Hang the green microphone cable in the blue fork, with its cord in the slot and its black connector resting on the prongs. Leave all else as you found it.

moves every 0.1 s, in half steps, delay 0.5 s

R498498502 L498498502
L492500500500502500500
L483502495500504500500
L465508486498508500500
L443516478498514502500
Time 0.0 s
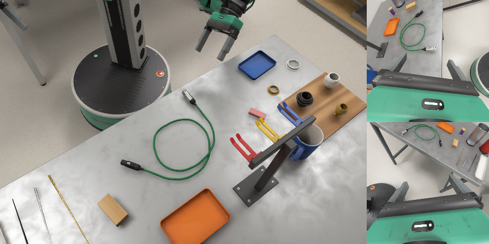C558 R383646408566564460473471408110e282663471 L524670418455560434449544574110e537697524

L425522469496516503500
L412524464496518503500
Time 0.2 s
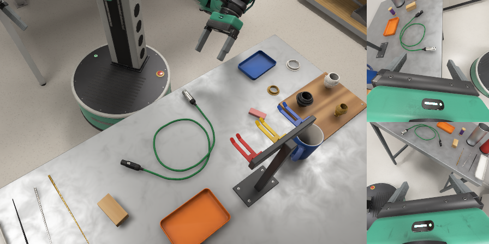C558 R383646408566564460473471408110e282663471 L524671418455560434449543574110e537697524

L405524463494520501500
L403524461494518501500
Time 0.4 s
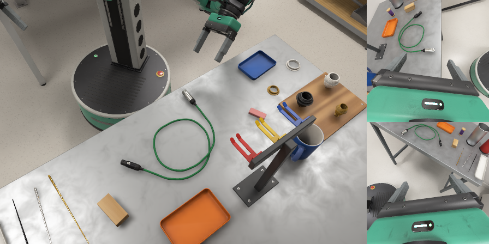C558 R383646408566564460473471408110e282663471 L521671417454560435450543575110e537697523

L403524461494516501500
L403522463492514501500
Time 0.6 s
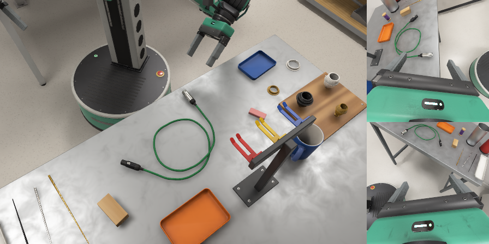C558 R383646408566564460473471408110e282663471 L514674413450559437454543578110e537698521

L403522463492512501500
L405520461492508500500
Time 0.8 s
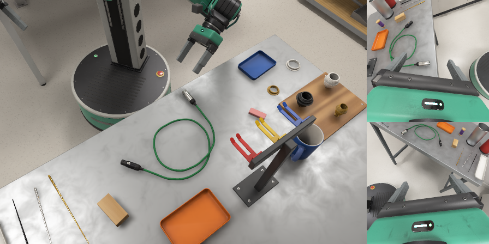C558 R383646408566564460473471408110e282663471 L504677409445558440460544580110e537700518

L405518461489506498500
L403518461489502498500e468530439
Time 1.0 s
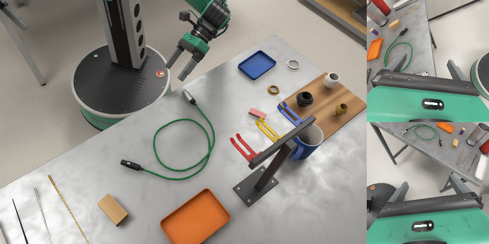C558 R383646408566564460473471408110e282663471 L494680404441556443465546582110e537701513

L405516463489498498500e455534437
L403512461489494496500e443538436
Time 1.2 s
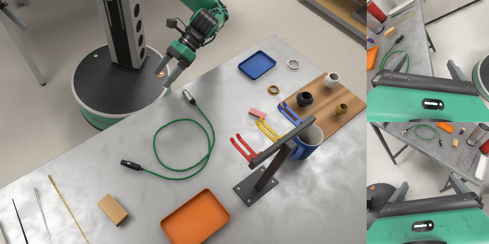C558 R383646408566564460473471408110e282663471 L483683400437555444469548582110e537702507

L407510461488486492500e426542435
L409504458490478490500
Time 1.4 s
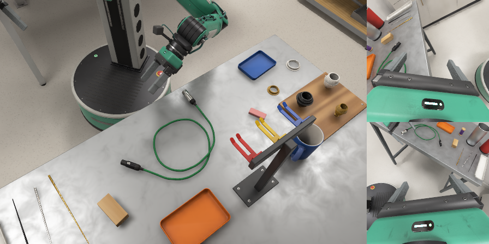C558 R383646408566564460473471408110e282663471 L473686395436553444471551581110e536704501

L413498460491468485500
L419490458494456481500
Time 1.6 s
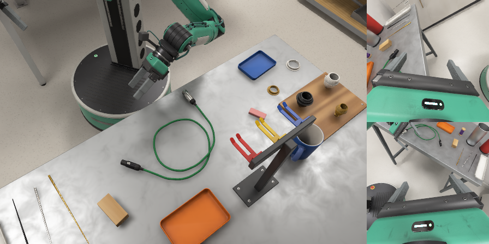C558 R383646408566564460473471408110e282663471 L462688391436552443472554580110e533707494

L438480463501448475500
L461474469507444474500
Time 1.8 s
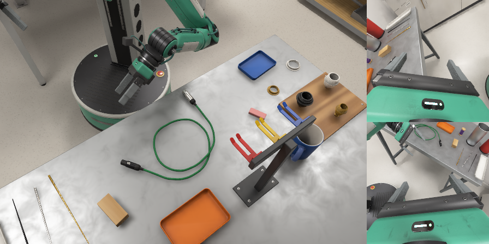C558 R383646408566564460473471408110e282663471 L452690386439551439471558577110e527711487

L487470472513444473500e351492414
L505468475521448472500e340482429
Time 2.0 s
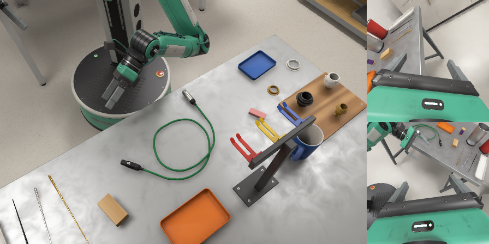C558 R383646408566564460473471408110e282663471 L442690381448551432467562572110e518716480

L520468476527456472500e354468436
L530470476530464474500e381458441
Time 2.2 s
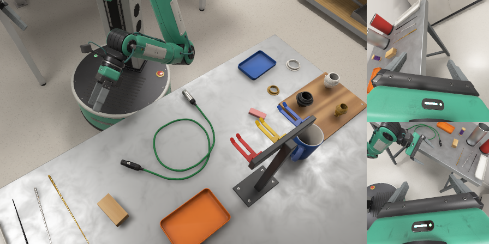C558 R382646408566564460473471408110e282663471 L433690377465554424461566564110e502721472

L541472472534470473500e357452464
L554476465543478469500e335438478
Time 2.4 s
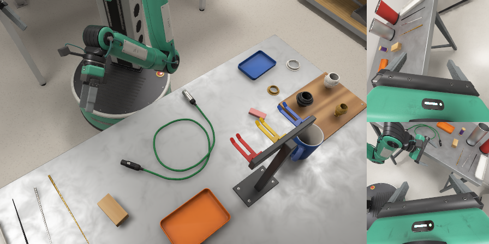C558 R382646408566564460473471408110e282663471 L430687373487559420455568558110e487722462

L562482460551488466500e360424470
L564490453550502464500e418428455
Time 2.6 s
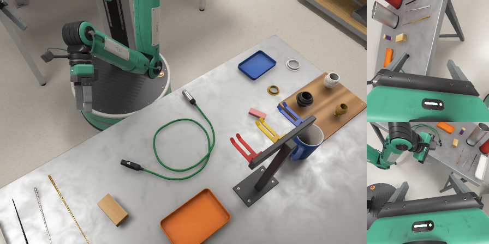C558 R382646408566564460473471408110e282663471 L431683370508566425451568555110e469720454

L566496449550514464500e467444445
L561502448547524467500e506460444
